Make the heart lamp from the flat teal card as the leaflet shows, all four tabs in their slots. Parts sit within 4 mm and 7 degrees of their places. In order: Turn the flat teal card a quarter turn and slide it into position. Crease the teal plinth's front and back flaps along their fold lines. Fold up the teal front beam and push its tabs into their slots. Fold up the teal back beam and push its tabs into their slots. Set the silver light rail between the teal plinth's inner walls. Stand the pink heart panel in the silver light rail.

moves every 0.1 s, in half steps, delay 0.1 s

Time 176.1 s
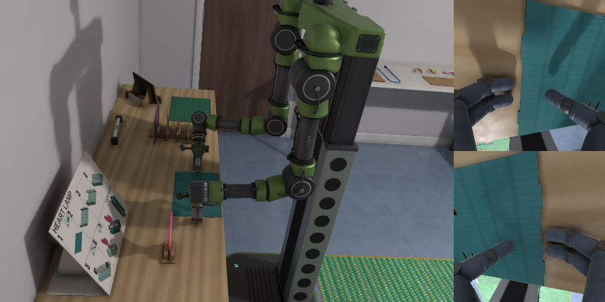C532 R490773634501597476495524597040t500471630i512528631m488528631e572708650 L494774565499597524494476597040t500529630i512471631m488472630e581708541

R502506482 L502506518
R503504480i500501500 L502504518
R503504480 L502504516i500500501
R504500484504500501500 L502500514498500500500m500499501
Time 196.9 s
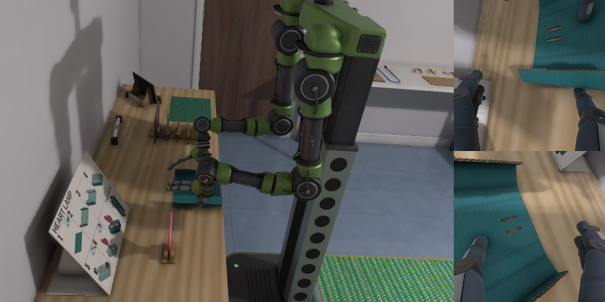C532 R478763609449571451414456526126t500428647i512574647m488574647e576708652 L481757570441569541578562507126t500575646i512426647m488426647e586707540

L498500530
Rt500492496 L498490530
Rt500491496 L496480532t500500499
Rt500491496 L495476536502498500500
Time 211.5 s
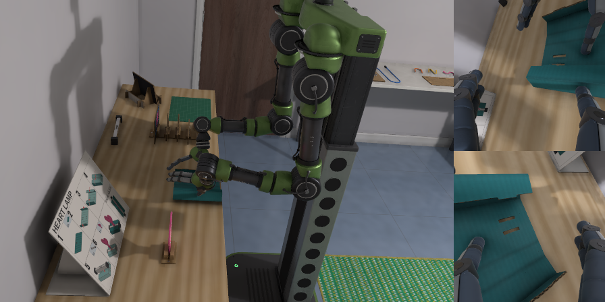C532 R477763609448570451414455526126t500425645i512574647m488574647e576708652 L481750577440564549577561515126t500577645i512426647m488426647e586707539

L499548506484500500500t500498501
L500532514
Rt500488495 L499512522t500498501
L498498528500500500500
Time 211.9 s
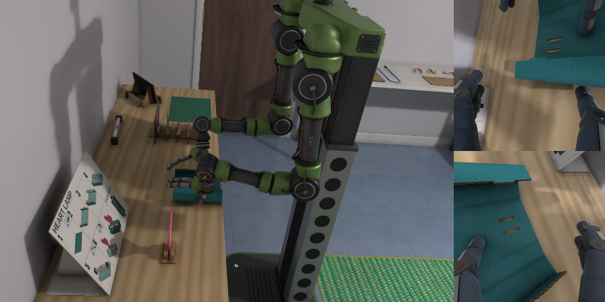C532 R477763609448570451414455526126t500425645i512574647m488574647e576708652 L481758576440569541578562508126t500576645i512426647m488426647e585707539

L498490532
L498486534
L498486532t500499501
L498490530
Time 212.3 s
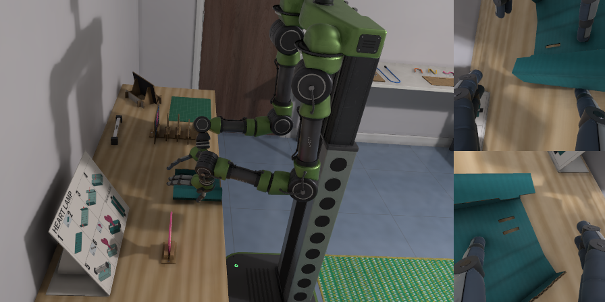C532 R477763609448571451414455526126t500425646i512574647m488574647e576708652 L481757580441569541578562507126t500576645i512426647m488426647e584707538

L498492528t500498501
L499496524
Rt500489493 L498498518t500497500
L498496512
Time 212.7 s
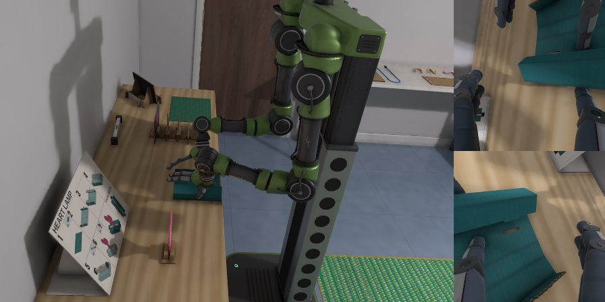C532 R477763609448571451414455526126t500425646i512574647m488574647e576708652 L481756584441570541578562506126t500576646i512426647m488426647e583707538

L498490500506496501500
L499480492510496501500t500497501
L499474490512496500500
L501472494514498500500t500496502
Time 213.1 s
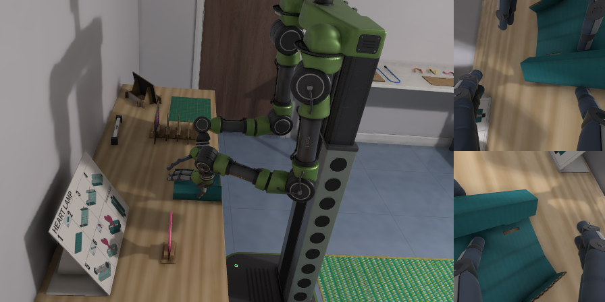C532 R477763609449571451414455526126t500425645i512574647m488574647e576708652 L480755584441569541578563507126t500576644i512426647m488426647e583707538

L500476502514498500500
L499480510516498500500
L500486516516498500500
L500490518514498500500
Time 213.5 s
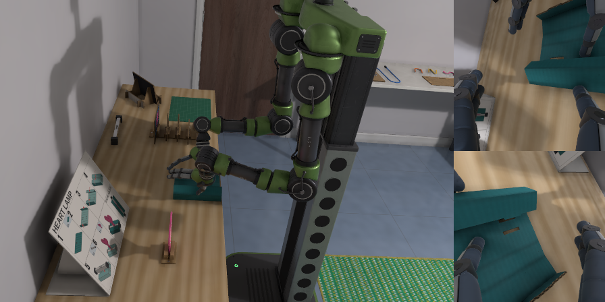C532 R478763609448570451414455526126t500425645i512574647m488574647e576707652 L480751583441566545578562511126t500573646i512426647m488426647e584707538

L500494516510498501500t500501500
L499496510
hold
Lt500501500
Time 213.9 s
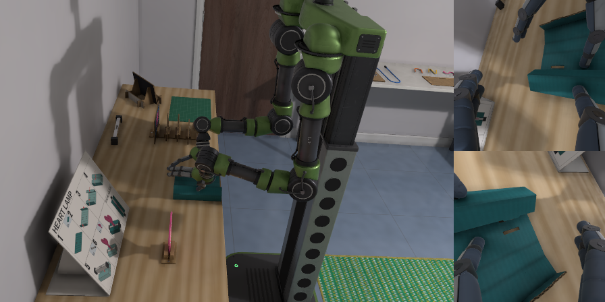C532 R478763609448570451414455526126t500425645i512574647m488574647e576708652 L480749586440563549577561515126t500573646i512426647m488426647e584707538

Lt500502500
Lt500502499
Rt500489495 L500504500
L502508500
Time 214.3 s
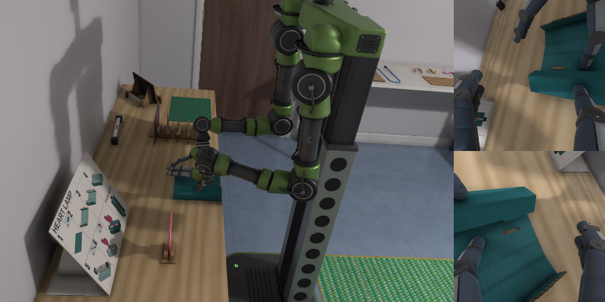C532 R478763609448570451414455526126t500425645i512574647m488574647e576708652 L480749586440563549577562515126t500574647i512426647m488426647e584707538

L502512502
L502514502t500502499
L500516502
L500518502t500504498
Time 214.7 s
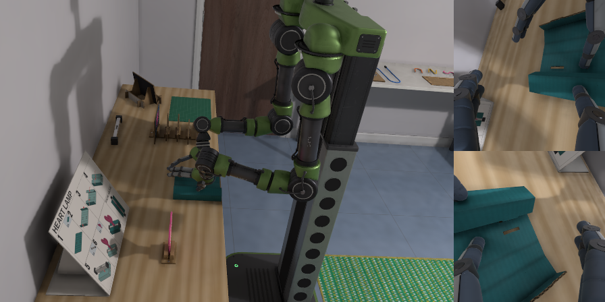C532 R478763609448570451414455526126t500425645i512574647m488574647e576707652 L480750586440563549577561516126t500573646i512426647m488426647e584707538

hold
L500512500t500505498
hold
Lt500506497
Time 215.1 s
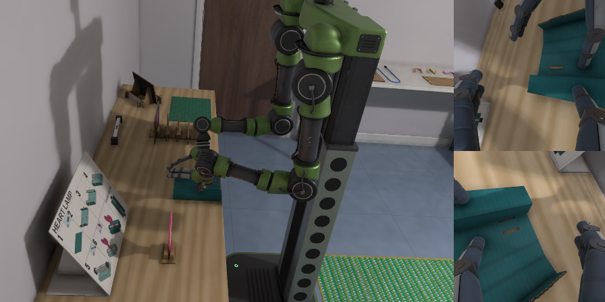C532 R478763609448570451414455526126t500425645i512574647m488574647e576707652 L480752586440563549578561516126t500573646i512426647m488426647e584707538

L500508500t500507497
hold
Lt500507497
L500506502t500507497
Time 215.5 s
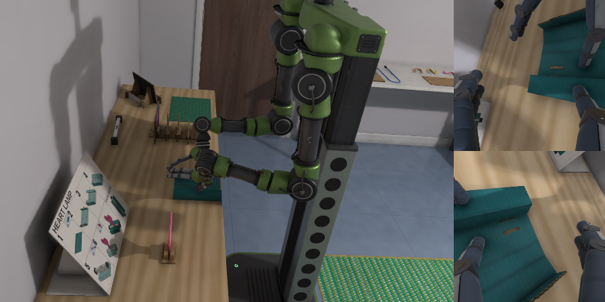C532 R478763609448570451414455526126t500425645i512574647m488574647e576708652 L480752586440563549578561516126t500573646i512426647m488426647e584707538

L499506504t500508497
L501506506
L501508508
Rt500489495 L501512508t500507496
L501514506t500507496
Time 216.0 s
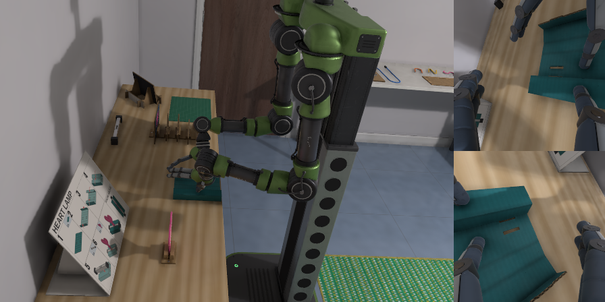C532 R478763609448571451414455526126t500425645i512574647m488574647e576708652 L480752586441564549578561515126t500575646i512426647m488426647e584707538

hold
Rt500489495
hold
hold
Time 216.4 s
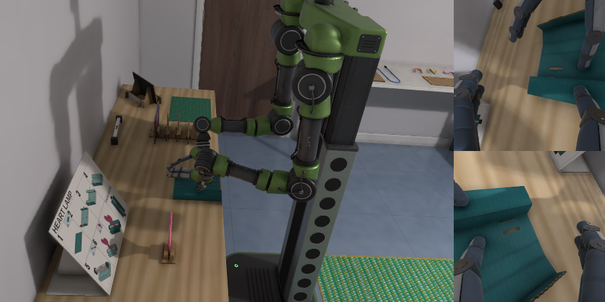C532 R478763609448570451414455526126t500425646i512574647m488574647e576707652 L480752587441564549578560515126t500575645i512426647m488426647e583707538

L500506500
L500500500
Rt500489494
L502500500t500507497
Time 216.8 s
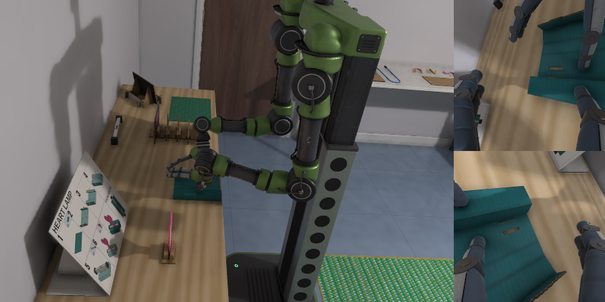C532 R478763609448571451414455526126t500425646i512574647m488574647e576708652 L480752587441564549578560515126t500576645i512426647m488426647e583707538

Rt500489494
Rt500489494
Rt500489493 Lt500503499
hold
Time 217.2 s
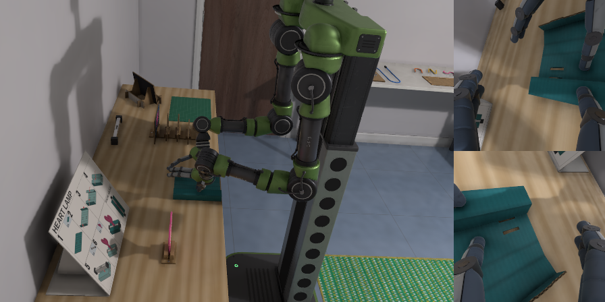C532 R477763610448571451414456526126t500425646i512574647m488574647e576708652 L480751587440563549577561516126t500578644i512426647m488426647e584707538

R506514499 L502500500t500502499
R508502499 L502492500t500501499
R508478503 L502486500498500500500
R507450509505498509500 L499484504492500501500t500499501
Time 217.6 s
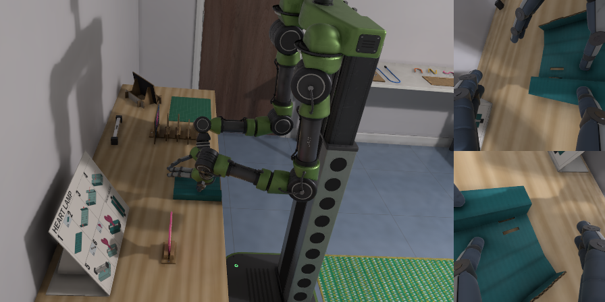C532 R478763609448571452415455526126t500423644i512574647m488574647e577708652 L480751587440563549577561516126t500579644i512426647m488426647e584707538

R502424529508494513500t500497499 L499490504492496497500t500497502
R501414557512484516500t500507504 L501498506495488491500
R501424583518476518500t500509505 L500506502502482488500t500497501
R499440601523468521500t500508504 L500510502508478485500
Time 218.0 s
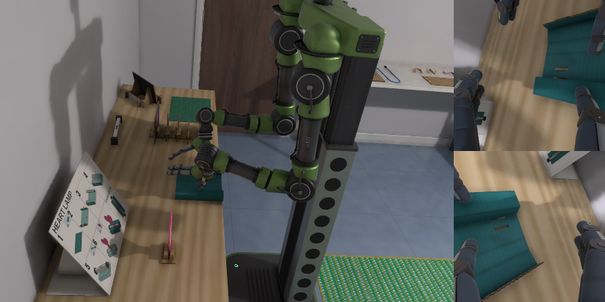C532 R478751615446569453417448520126t500419642i512574647m488574647e580707652 L480749587440566545579560517126t500576645i512426647m488426647e583708538

R499474603521470521500 L498512500510478487500
R497516596516478516500 L498512500512480487500
R500548575511488509500 L500510500509482489500
R500566546 L500508500507486491500
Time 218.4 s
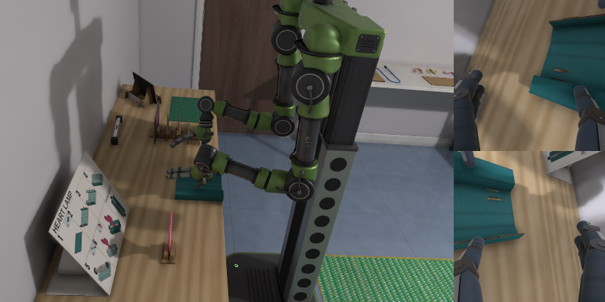C532 R478748631446569451421438501126t500425645i512574647m488574647e579707650 L479751587440569541580552529126t500575646i512426647m488426647e582707538

R501556520 L502504500505490495500
R501536504
L502502498
R502504500500500500500
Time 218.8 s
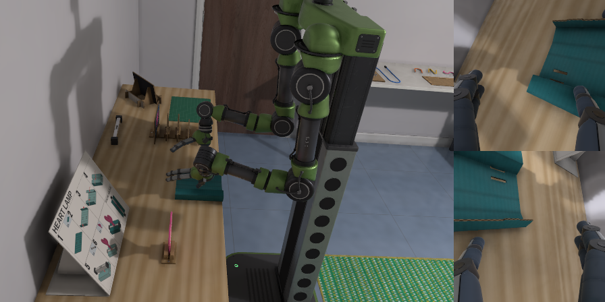C532 R477756635446569452422438499126t500425645i512574647m488574647e579707649 L479752588440570540580549535126t500575646i512426647m488426647e582707538

hold
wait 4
L504498499
hold
hold
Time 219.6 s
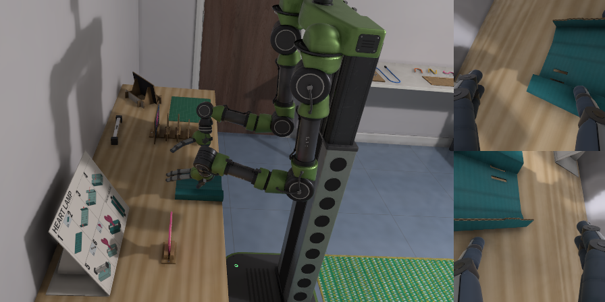C532 R477757635446569452422438499126t500425645i512574647m488574647e579707649 L479752587440570540580549535126t500575646i512426647m488426647e582707538

hold
R509504491 L508508501
R516510486 L514516502
R516512482 L514522502
R512508483 L510522501
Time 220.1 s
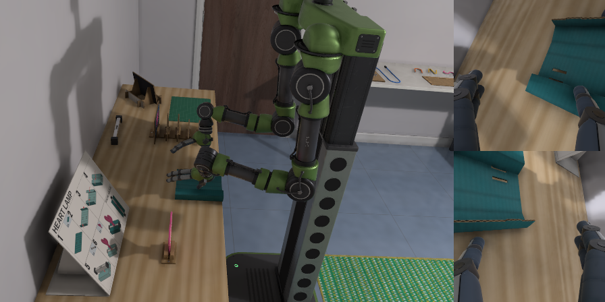C532 R478757634446569452422438499126t500425645i512574647m488574647e580707649 L480753587440570540580549535126t500575646i512426647m488426647e583707538

R506502487 L506526499
R502496488 L502528500t500503499
R500490488 L500528500498500502500t500505498
R500486484 Lt500507497
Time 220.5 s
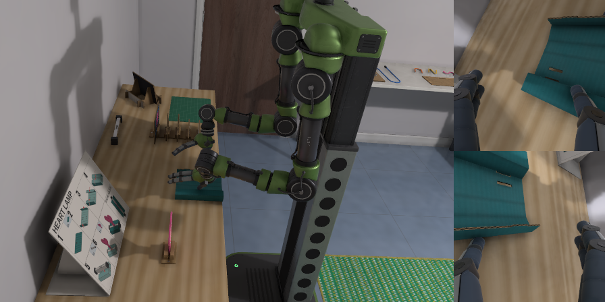C532 R480758632446569452422437499126t500425645i512574647m488574647e582707649 L481755588441570541581547535126t500570647i512426647m488426647e583707538

R501490478 L500524500t500508497
R501500474 Lt500509496
R502508470498502500500 Lt500510496
R500512468 Lt500511495
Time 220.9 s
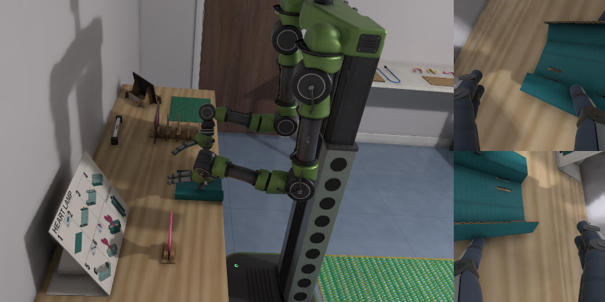C532 R480756630446569452422438498126t500425645i512574647m488574647e582707650 L481755588443571542582545535126t500570648i512426647m488426647e582707538

R500502470 Lt500512495
R500490470 Lt500513494
R500480468 Lt500513494
R501476464t500501501 Lt500514494
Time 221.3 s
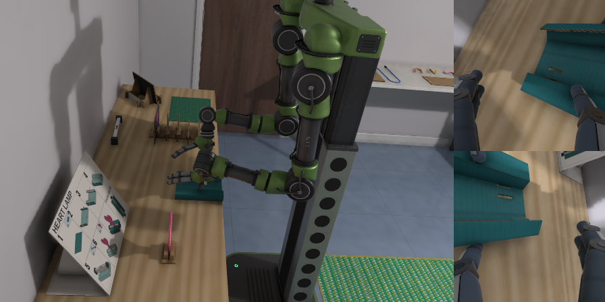C532 R480757625446569452422438498126t500424645i512574647m488574647e582707651 L481755587443570542582545535126t500571647i512426647m488426647e582707538

R502480470 Lt500514494
Lt500514493
Lt500515492
hold
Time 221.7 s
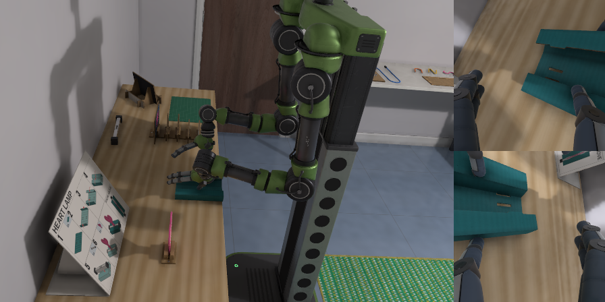C532 R480754622446570453422438497126t500424645i512574647m488574647e582707652 L481755587443571542582545535126t500572647i512426647m488426647e582707538

Lt500516492
Lt500516492
R500498488t500502501 Lt500516492
R501496480 Lt500517491
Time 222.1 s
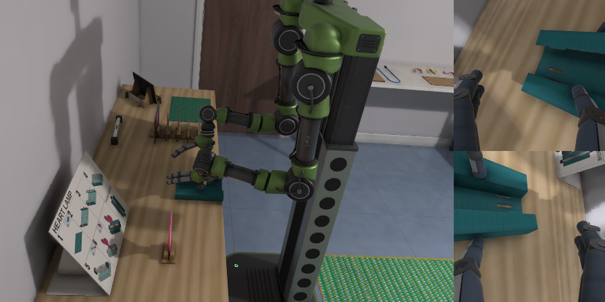C532 R480754621447570453422438496126t500424646i512574647m488574647e582707652 L481755587443570542582545535126t500573647i512426647m488426647e582708538

R502494472
R502496466t500502500 Lt500517491
R501500464 Lt500518491
R501506464
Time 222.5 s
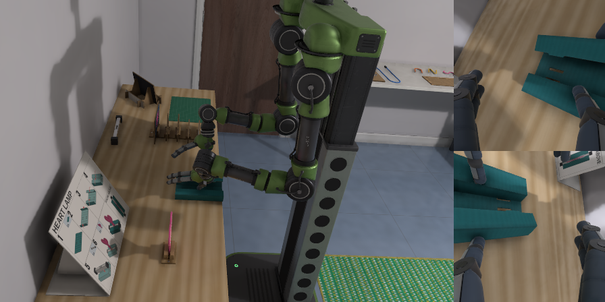C532 R481752619447570453421438496126t500425646i512574647m488574647e582707652 L480755587443570542582546535126t500573646i512426647m488426647e582707538

R500510470
R499510478492504503500 Lt500518490
R498508488489504505500t500499500
R497500496487504504500
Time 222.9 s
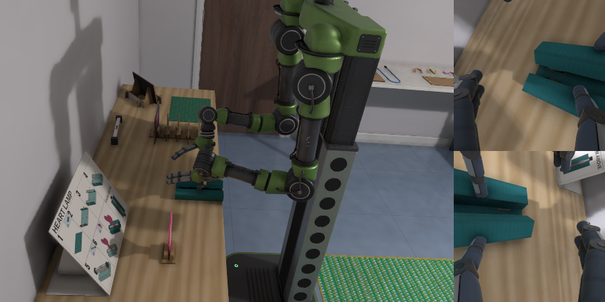C532 R481752614448571452420439497126t500427646i512574647m488574647e581707653 L480755587442570542581546536126t500574646i512426647m488426647e582707538

R496496499487504504500t500498500 Lt500518490
R498492498487502504500 Lt500519490
R499490496487502504500
R501490492485502504500t500499500 Lt500519490
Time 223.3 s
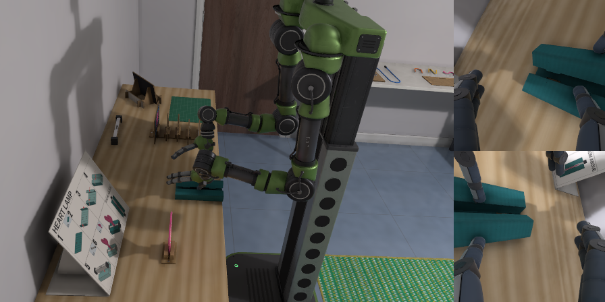C532 R481751614448568448420439502126t500425646i512574647m488574647e581707652 L480755587442570542581546536126t500574646i512426647m488426647e582708538

R501492492488502502500
hold
R501498496t500500499 Lt500518489
Rt500501499
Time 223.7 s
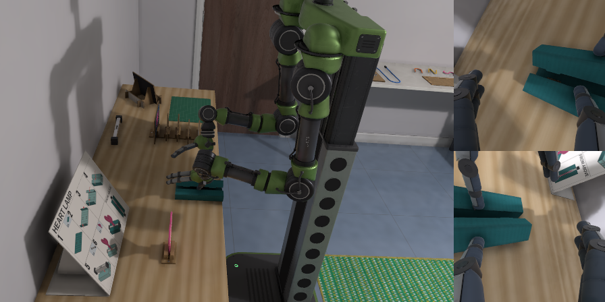C532 R481749613447564444421439505126t500424646i512574647m488574647e582707652 L480755587442570542581546536126t500575646i512426647m488426647e582708538

hold
hold
hold
R501494494
R501492490t500501501
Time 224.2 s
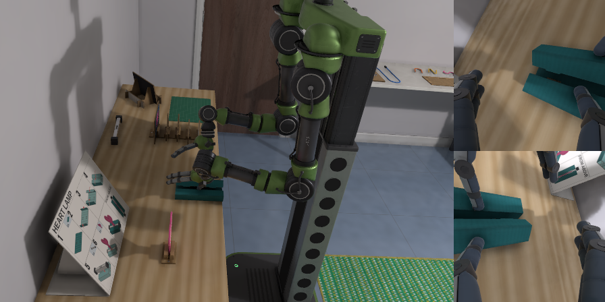C532 R481749613447564444421439506126t500424645i512574647m488574647e582707652 L480755587442570542581546536126t500575645i512426647m488426647e582708538

R501496490
R501504494
R500512498
R500516500
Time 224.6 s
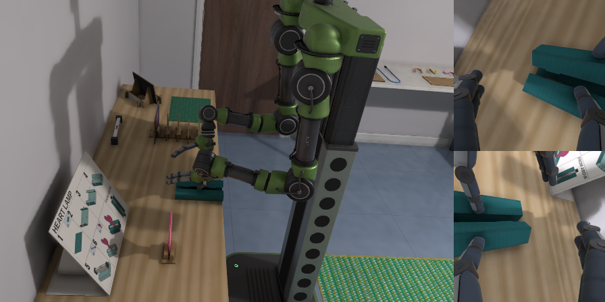C532 R481749611447564444421439506126t500425645i512574647m488574647e582707652 L480755587442570542581546536126t500575645i512426647m488426647e582708538

R500516502
R499514504
hold
Rt500498500
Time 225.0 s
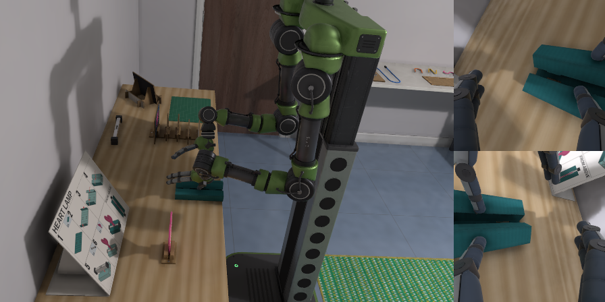C532 R481750611447564444421440506126t500427646i512574647m488574647e582707652 L480755587442570542581546536126t500575645i512426647m488426647e582707538

Rt500497500
Rt500496499
hold
Rt500496498
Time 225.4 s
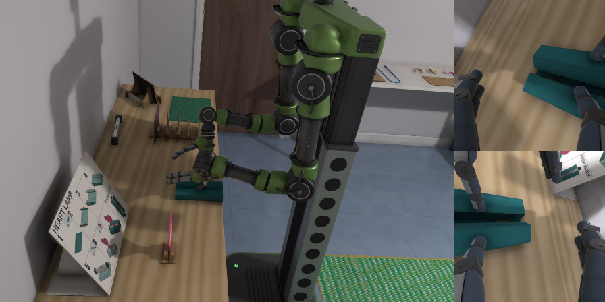C532 R481750612447564444420440506126t500426647i512574647m488574647e582707652 L480755587442570542581546536126t500575645i512426647m488426647e582707538

R500508502 Lt500518491
R499510506t500497498
R499512508t500497498 Lt500517492
R497514510
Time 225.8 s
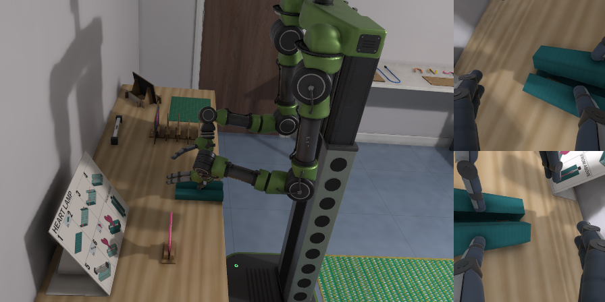C532 R481751612447564444420440506126t500425646i512574647m488574647e582707652 L480755587442570542581546536126t500575646i512426647m488426647e582707538

R497514508t500496498 Lt500517490
R497514508
hold
Lt500518490
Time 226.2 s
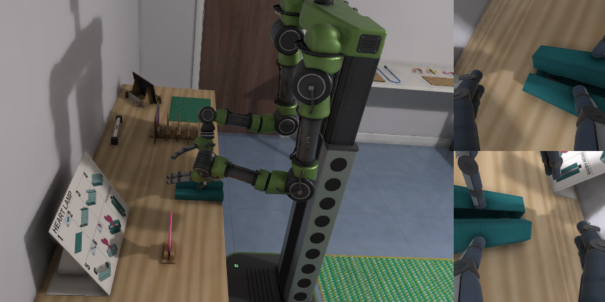C532 R481751613448564444420440506126t500425646i512574647m488574647e582707652 L480755587442570542581546536126t500574646i512426647m488426647e582707538

hold
R500510500 Lt500519490
hold
R500508500
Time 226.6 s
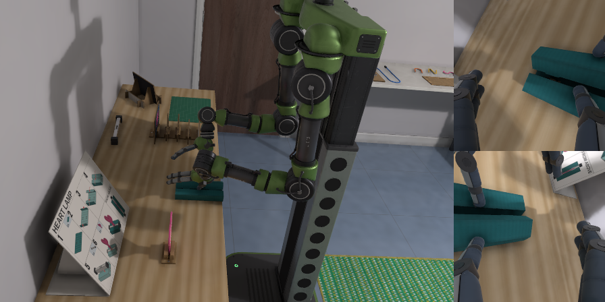C532 R481752614448564444420440506126t500424645i512574647m488574647e582707652 L480755587442570542581546536126t500574646i512426647m488426647e582708538

Lt500518489
Rt500498499
hold
Lt500519489
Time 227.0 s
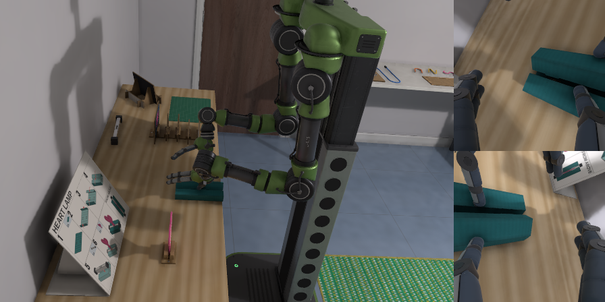C532 R481752614448564444420440506126t500424645i512574647m488574647e582707652 L480755587442570542581546536126t500575646i512426647m488426647e582708538

Rt500499500
hold
Rt500499500
R499504508501502504500t500500499
R499504520503502504500t500501500
